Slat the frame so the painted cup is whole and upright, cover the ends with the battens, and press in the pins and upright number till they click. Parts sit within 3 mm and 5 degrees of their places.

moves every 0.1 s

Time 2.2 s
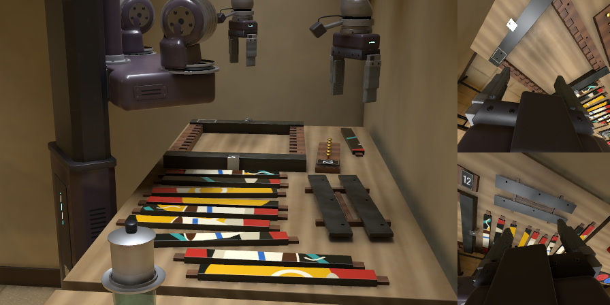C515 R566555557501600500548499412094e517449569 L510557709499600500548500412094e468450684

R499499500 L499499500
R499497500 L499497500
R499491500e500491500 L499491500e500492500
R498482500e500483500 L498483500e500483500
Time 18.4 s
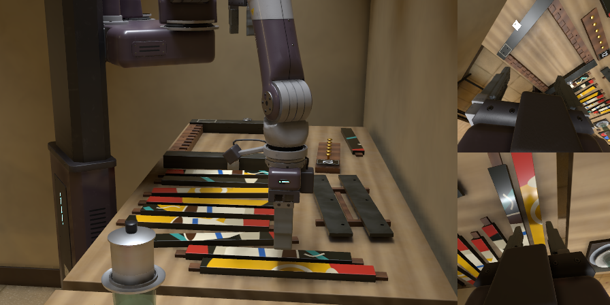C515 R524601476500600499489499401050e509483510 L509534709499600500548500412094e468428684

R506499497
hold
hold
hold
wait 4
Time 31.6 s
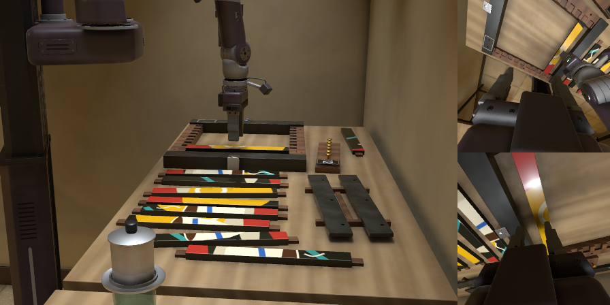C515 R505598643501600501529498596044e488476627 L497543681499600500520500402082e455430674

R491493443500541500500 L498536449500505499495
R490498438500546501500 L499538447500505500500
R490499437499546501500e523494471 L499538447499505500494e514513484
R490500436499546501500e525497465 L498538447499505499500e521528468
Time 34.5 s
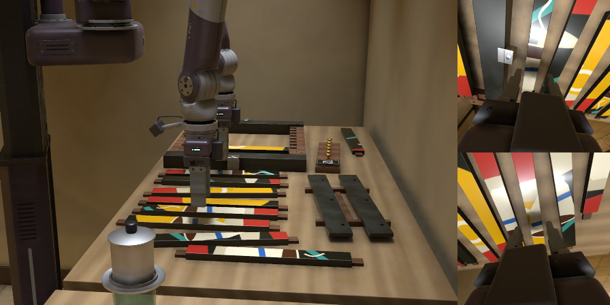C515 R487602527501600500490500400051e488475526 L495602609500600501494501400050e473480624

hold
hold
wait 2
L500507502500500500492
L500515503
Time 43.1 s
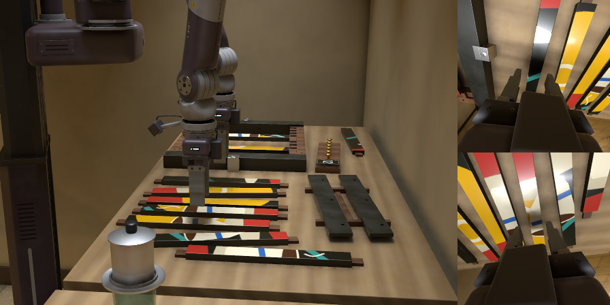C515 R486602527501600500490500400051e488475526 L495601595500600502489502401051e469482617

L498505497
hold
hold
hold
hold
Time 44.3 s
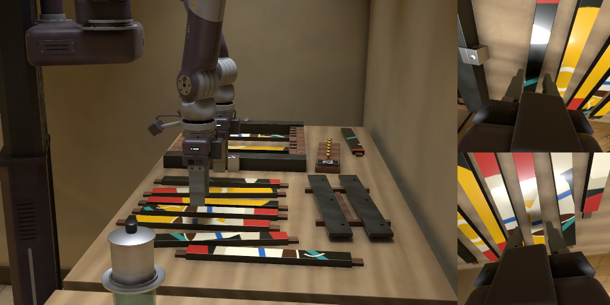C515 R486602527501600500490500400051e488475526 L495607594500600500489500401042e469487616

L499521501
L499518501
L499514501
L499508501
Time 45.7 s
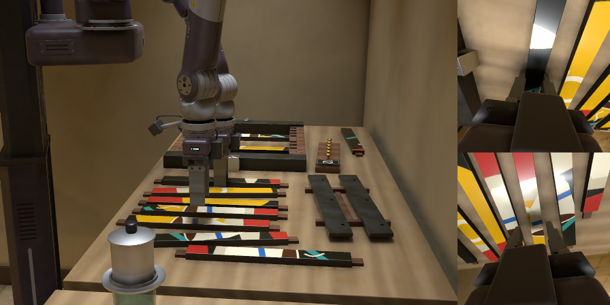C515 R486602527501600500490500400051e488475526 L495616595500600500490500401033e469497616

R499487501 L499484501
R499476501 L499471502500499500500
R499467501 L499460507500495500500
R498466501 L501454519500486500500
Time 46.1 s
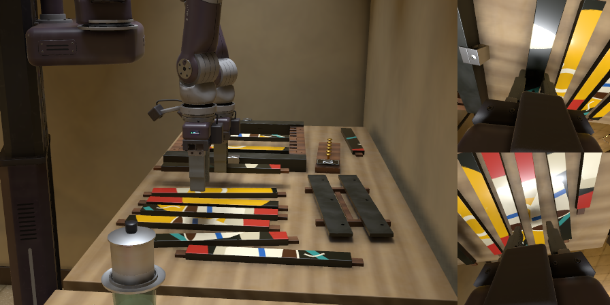C515 R487592527501600499490500400051e486465528 L495604596500600500493500400033e469485617

R498470501 L503455533500476500500
R499478501 L506467546500466501500
R499486501 L507481556501459501500
R499494501 L507491559501457501500
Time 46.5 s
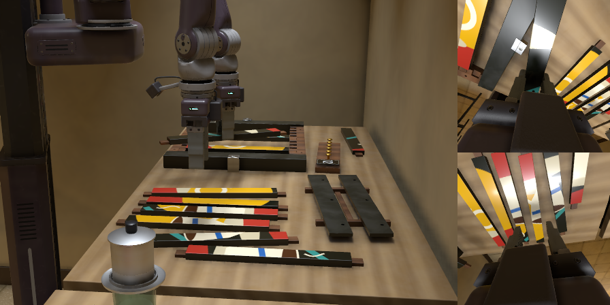C515 R486582527501600500490500400051e483455531 L497590614500600500540500408033e472469629

L507496559500456500500
L507497559501456500500
L507497560501456500500
L506497561501456500500
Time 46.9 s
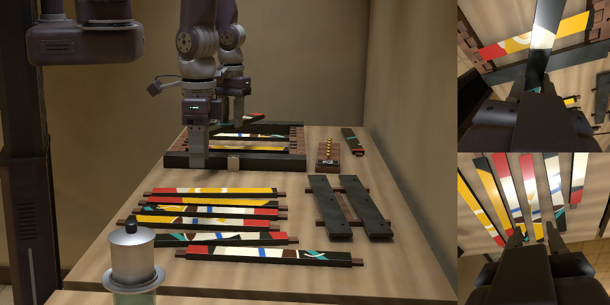C515 R486582527501600500490500400051e482455531 L501589639499600500588500452033e478466646

L506497560500456500500
L506497559500456500500
L507497560501455500500
L507497560501456500500
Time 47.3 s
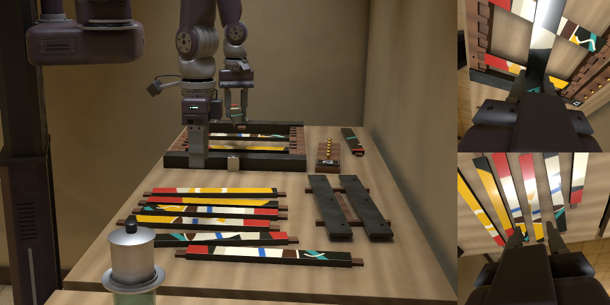C515 R486582527501600500490500400051e482455531 L504588664499600499598501517033e480465665

L506497561501456500500
L506497560501456500500
L506496560501456500500
L506496558501458500500
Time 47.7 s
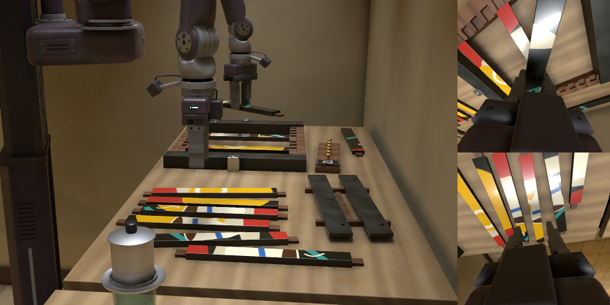C515 R486582527501600500490500400051e482455530 L508586689499600499567501574033e479466683

L506497555501460500500
L505497546501467500500
L503498535501474500500
L502498525501481500500
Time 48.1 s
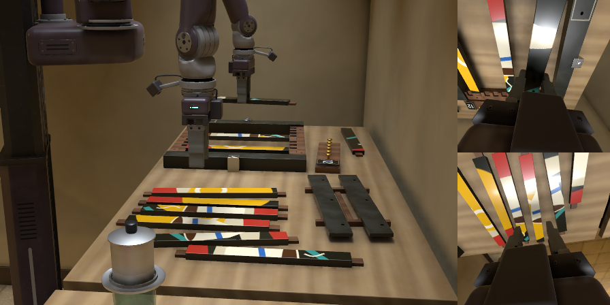C515 R486582527501600500490500400051e482455530 L511586709499600499522501598033e478468695

L501498517501487500500
L500499509
L499499503500498499500
hold
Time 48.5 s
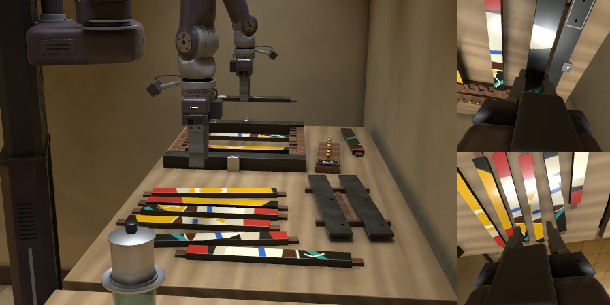C515 R486582527501600500490500400051e482455530 L511585713500600500510500599033e477469697

L499499500
hold
hold
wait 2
L500509500
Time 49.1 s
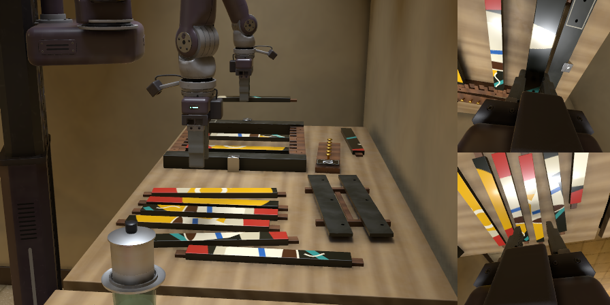C515 R486582527501600500490500400051e482455530 L511586713500600500510500600033e477469697

L501520500500501499500
L501530500
L501535500500500498500
L500534500500500497500
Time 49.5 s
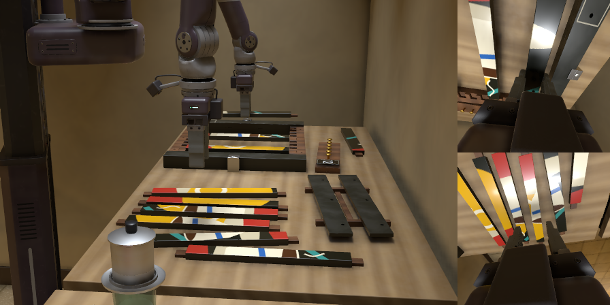C515 R486582527501600500490500400051e482455530 L512600713501600499511501599033e480480698

L499528500500500497500
L498519500
R499499500 L498512500
L496506500
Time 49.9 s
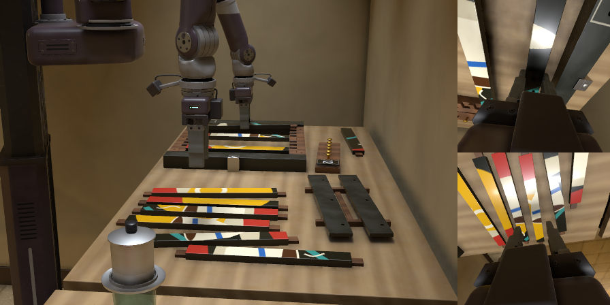C515 R486582527501600500490500400051e482455530 L512608713503600499511500599033e480489699

L495502501
L496503501500500502500
L498505500501500504510
L498504500501501503507
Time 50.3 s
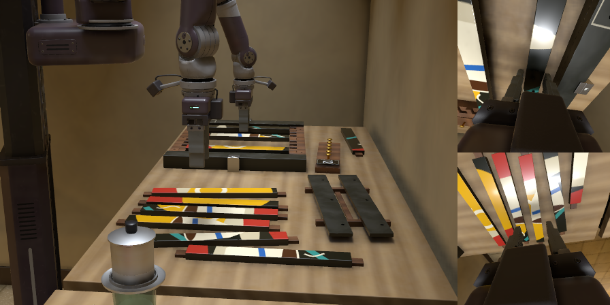C515 R487582527501600500490500400051e482455530 L511610713499600500511500599043e481491699

hold
L499499501500500500500
hold
hold
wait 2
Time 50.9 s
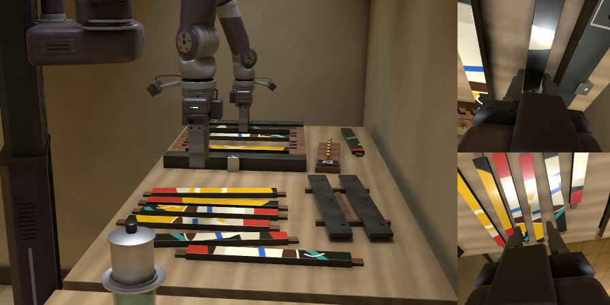C515 R486582527501600500490500400051e482455531 L511610713499600500511500599040e481491699

R498504500 L499495500
R498511500 L499488500
R498522499 L499479500
R497530499 L499470500
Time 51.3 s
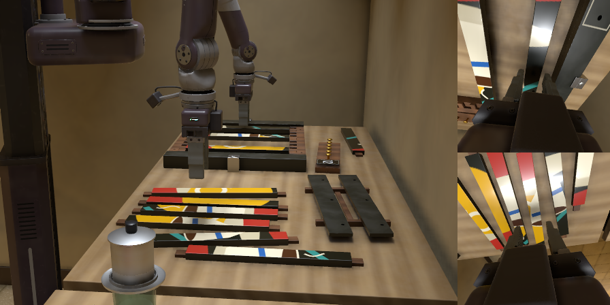C515 R486590527501600500490500400051e484461529 L511603713499600500511500599040e480487698

R496531499 L499462501
R497528499 L498459501
R497520500 L498464500
R498511500 L499472500
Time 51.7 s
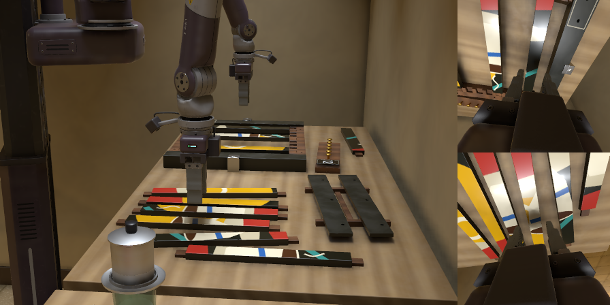C515 R485601527501600500490500400051e486473525 L511587713500600501511500599040e478472697

R499505501 L499480501
L499488501
hold
R499498500 L499498500499500500500
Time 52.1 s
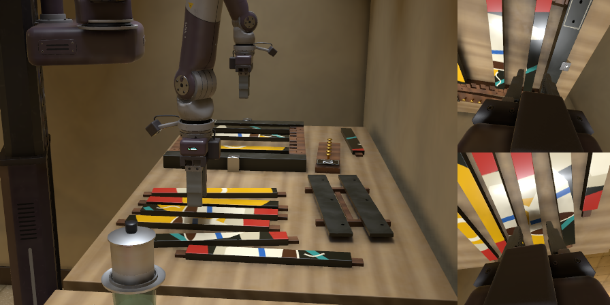C515 R485602527501600500490500400051e487475525 L511583713499600500511500599040e476467697

hold
hold
hold
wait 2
R499507500500500500491
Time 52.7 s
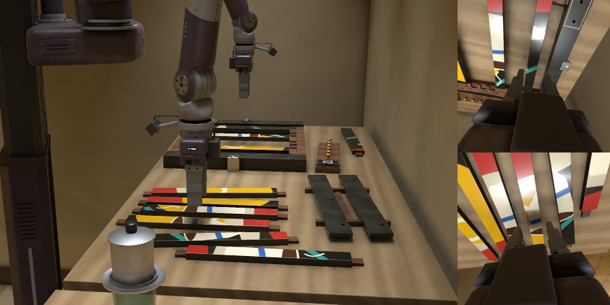C515 R485602526501600500490500400051e486474525 L511583713499600500511501599040e476467697

R499516500
R499521500
R499521500
R499518500
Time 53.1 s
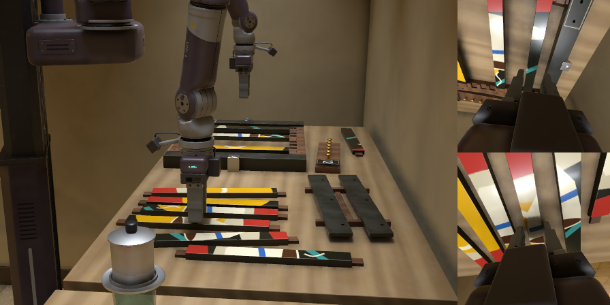C515 R485611526501600500490500400042e487483524 L511583713499600500511501599040e476467697

R499513501
R499507501
R499503500
hold
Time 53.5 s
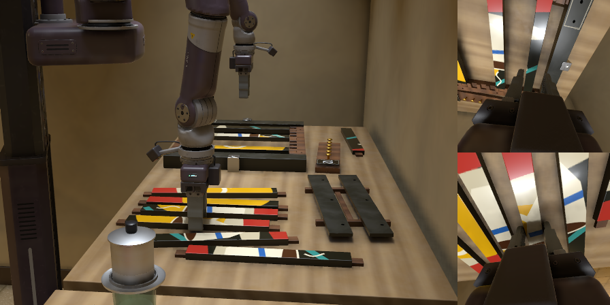C515 R485615526501600500490500400042e488488523 L511583713499600500511501599040e476467697

hold
R499499501499500500460
R499499501499500500460
R499499501500501500490
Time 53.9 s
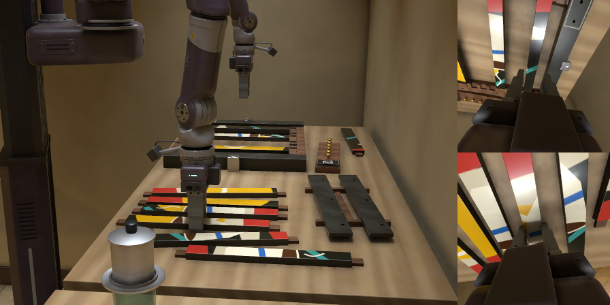C515 R485615526501600499490499401034e488488524 L511583713499600500511501599040e476467697

R499499500500500500490
R499499500500500500490
hold
hold
Re502500496
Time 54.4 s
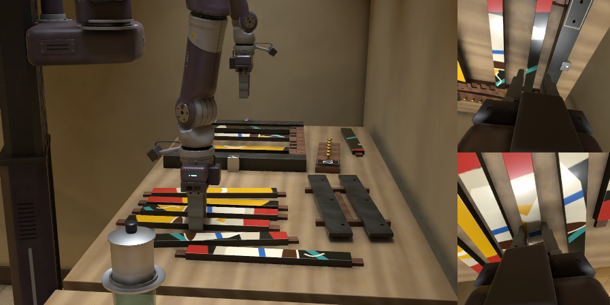C515 R485615526501600499490499401034e488488524 L511583713499600500511501599040e476467697

R499499500e506501494 Le499501500
Re507501492 Le502499501
Re506501494 L499499501e502498501
hold
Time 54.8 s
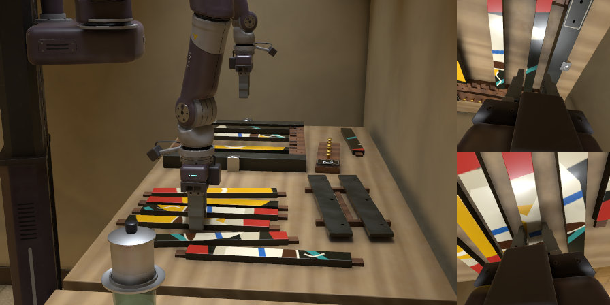C515 R485615526501600499490499401034e490488521 L511583714499600500511500599040e477467697

Re505501496 Le499501500
hold
R499497500 L497499500
R499491500 L492499501
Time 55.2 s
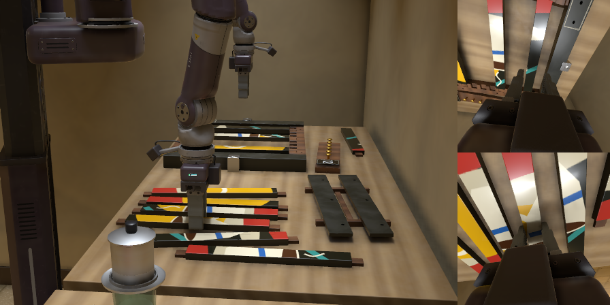C515 R485614526501600499490499401034e492488520 L510583713499600500511501599040e476467697

R499482502 L486498502500501500500
R499468504500498500500 L479496503
R500457509500494500500 L476496504500501500500
R502454523500486500500 L481497504
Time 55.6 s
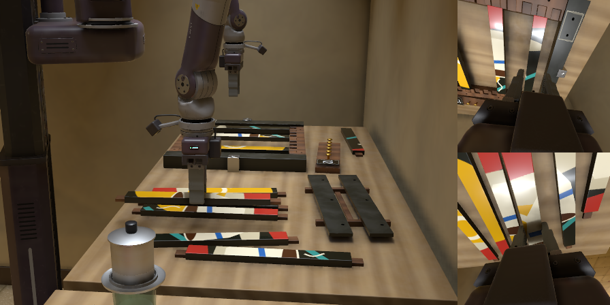C515 R486599529501600499497499400034e491475523 L502581715499600500512500599040e473463699

R505458538501477500500 L488498503500501500500
R507471551501469500500 L494499502
R508484558500463500500
R508493561501461500500
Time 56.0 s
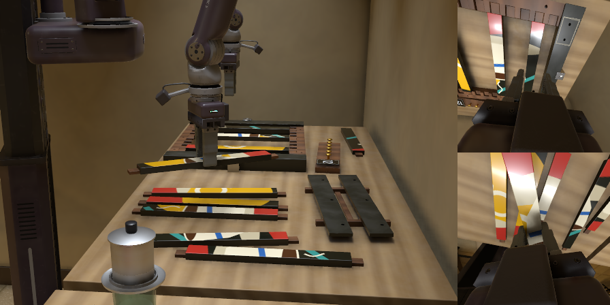C515 R490588552501600498544498410034e501463544 L500581715499600500513500599040e472462699

R508497562501460500500
R507497562501460500500
R508497562501460500500
R508497562501460500500
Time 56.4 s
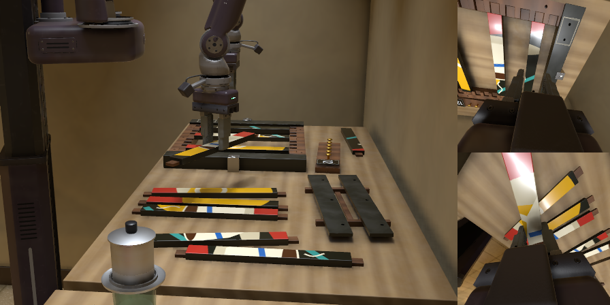C515 R494587579501600498587498451034e507462577 L500581715499600500513500599040e472462699

R509497562501460500500
R509498561501460500500
R509498561501460501500
R509497562501460501500
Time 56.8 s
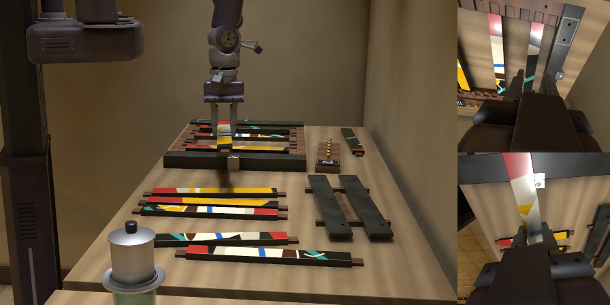C515 R499586607501600499600499510034e500460605 L500581715499600500513500599040e472462699

R508497555501465500500
R506498536501476500500
R504499519501487500500
R504498513501491500500
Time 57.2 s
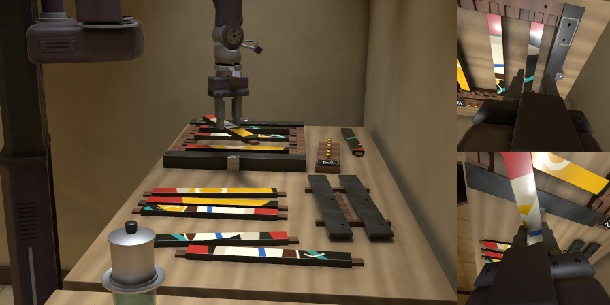C515 R501586621501600500591499540034e494459616 L500581716499600500513501599040e472462699

R502498513501492500500
R501499513501492500500
R502499512500492500500
R503498512499492499500
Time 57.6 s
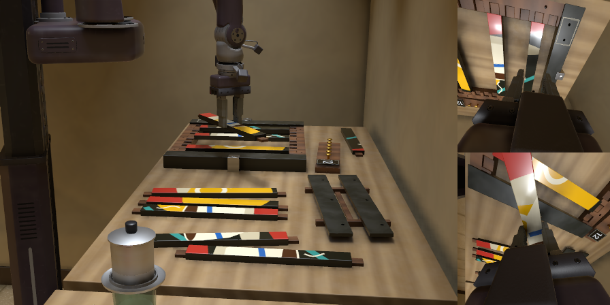C515 R502586627500600501586499552034e492460619 L500581715499600500513501599040e472462699

R503498512499492499500
R501499511500492499500
R502499522500485500500
R506498543500472500500
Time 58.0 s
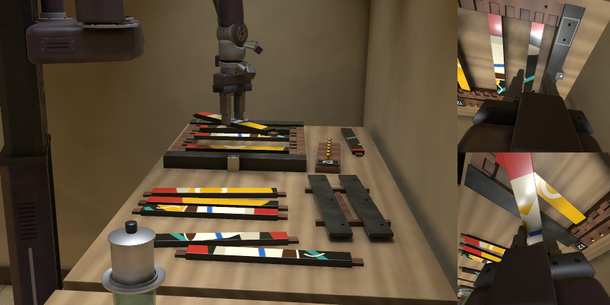C515 R504586636501600499573500568034e490460623 L500581715499600500513500599040e472462699

R508497556501464500500
R508497559501463500500
R507497551501467500500
R506497540501474500500
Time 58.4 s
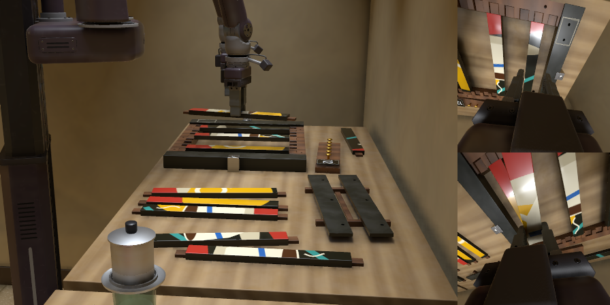C515 R508585660501600500529500596034e484466632 L500581716499600500513501599040e472462699

R504498529501481500500
R503498521501486500500
R502498513501491500500
hold
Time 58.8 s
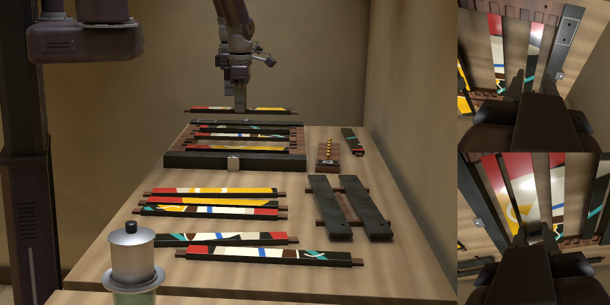C515 R509584669501600500511500599034e482471635 L500581715499600500513501599040e472462699

hold
hold
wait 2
R499499498 L500499497
R499499497
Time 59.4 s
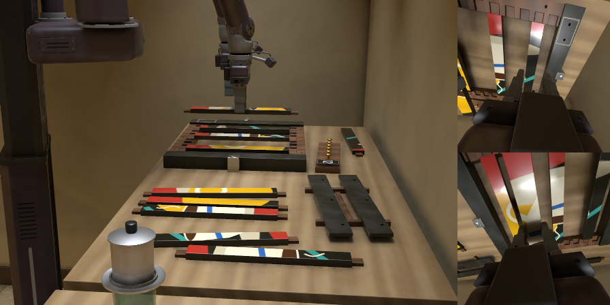C515 R509584669501600501511499599034e482471635 L500581715499600500513501599040e472462699

hold
hold
hold
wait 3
R499509499500499499500
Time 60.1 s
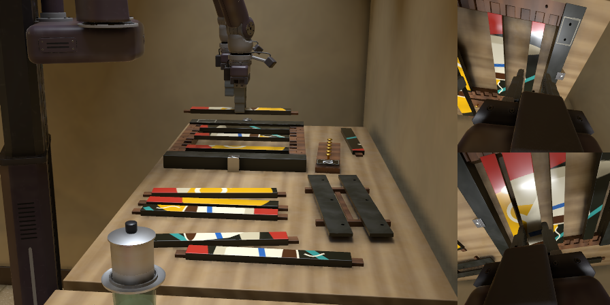C515 R509585668501600501511499599034e483471635 L500581715499600500513501599040e472462699

R500520500500499498500
R501530499500500498500
R501535499500500498500
R500532499501500497500
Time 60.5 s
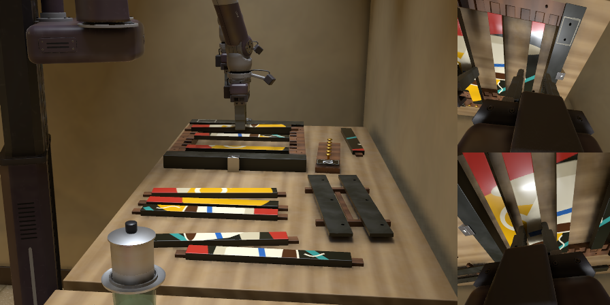C515 R509599668504600500510500599034e483482638 L500581715499600500513501599040e472462699

R500527499501500497500
R499519499
R498512498
R497505499
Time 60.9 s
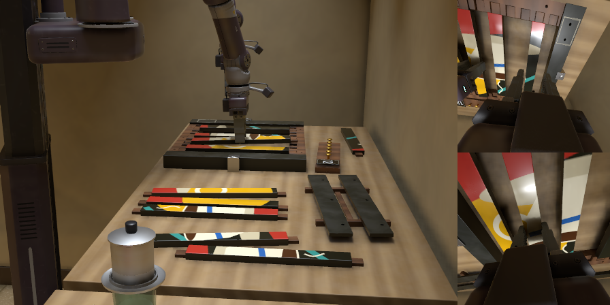C515 R509607668505600500510499599034e483490638 L500581715499600500513501599040e472462699

R495502499500500500500
R497503499500500502500
R499506499500500504510
R499504499500500502507
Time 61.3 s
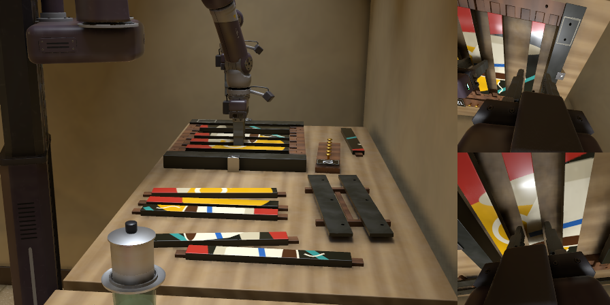C515 R508609669501600500510500599043e484493638 L500581715499600500513501599040e472462699

hold
R499499499501500500500
hold
hold
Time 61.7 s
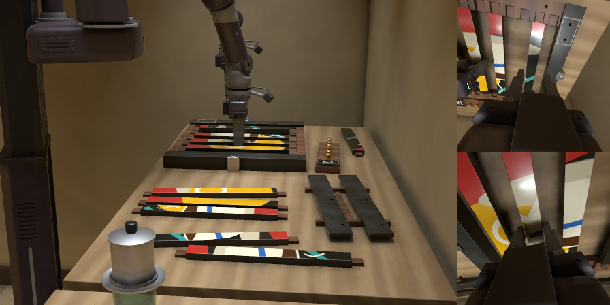C515 R508609669501600501510499599041e484493638 L500581715499600500513501599040e472462699

hold
hold
R500492499
R499483497500501500500
R498474487500508500500
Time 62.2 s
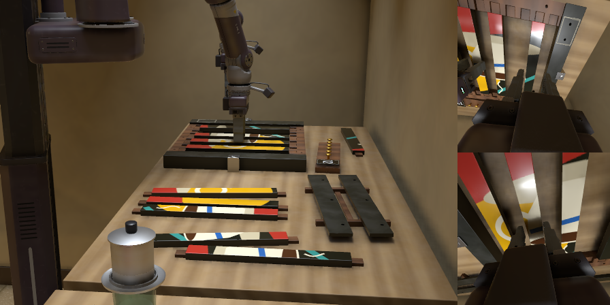C515 R508604668501600501513499599041e484490638 L500582715499600499513501599040e472462699

R496470474500517500503
R494479457500529501500
R492491442499540501500
R491497436499545500500
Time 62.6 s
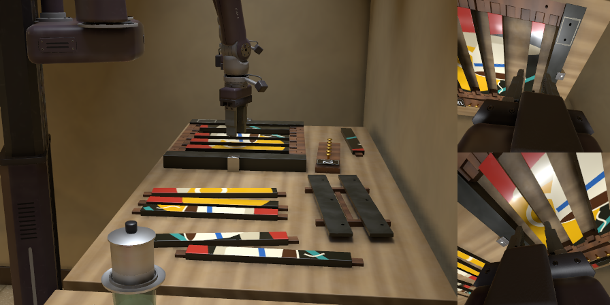C515 R505597648501600501558499582044e488475632 L500581715499600499513501599040e472462699

R491499436500545500500
R492499443500541501500
R492499450499535501500
R492500451499534500503
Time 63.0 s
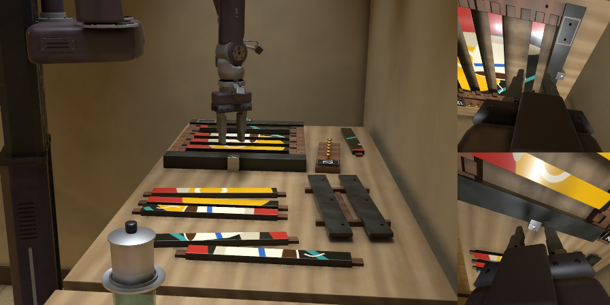C515 R502597624501600501594499535044e495470621 L500581715499600499513501599040e472462699

R492500444500540500500
R491500438500544500500
R491500435499545500500
R491500435499546500500
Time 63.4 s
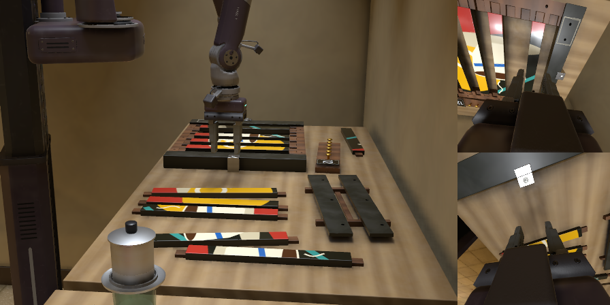C515 R499597597501600501595499470047e504470602 L500581715499600499513501599040e472462699

R491500436499546500500
R491500437499545500503
R491500436499545500500
R491500436499546500500
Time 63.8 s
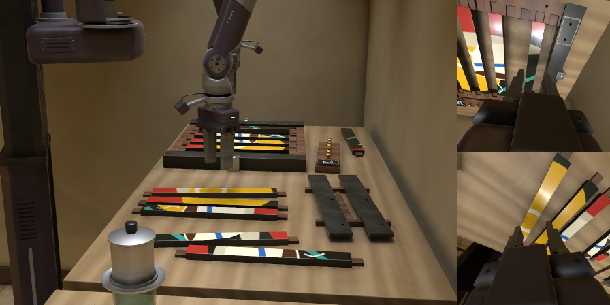C515 R495597569501600501554500416050e509472571 L500581715499600500513501599040e472462699

R491500439499544500500
R492502443499541500500
R494505451499535500500
R495508464499526500500
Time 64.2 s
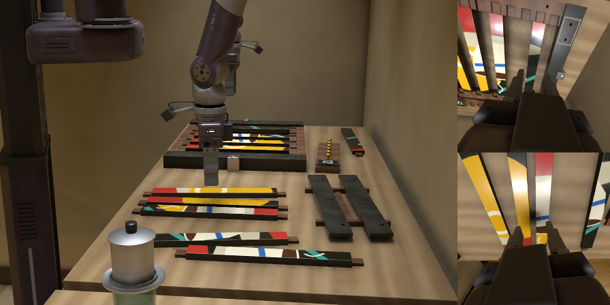C515 R491599546502600501500501400050e502472542 L500581714499600500513500599040e472462699

R497509479499515500500
R499508490499507500500
R499505497
R500501499499501500500
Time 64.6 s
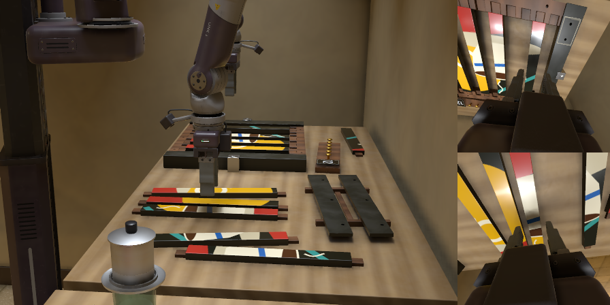C515 R491602542501600500490500401050e499475536 L500581715499600500513500599040e472462699

hold
R499499500 L498499500
Re507501499
Re507501499
